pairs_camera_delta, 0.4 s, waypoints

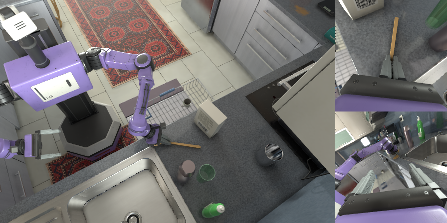R -488 139 936, 98 -9 18, 13 97 -19, 94. L -1 154 1083, 65 43 62, -14 88 -46, 8. Camera 1318, 5 -46 -89

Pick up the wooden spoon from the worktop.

R: position x=+0 y=+0 z=+0 | L: position x=-42 y=-31 z=-46 rotation rx=-0.1 ry=+0.0 rz=+0.0 grip=-8
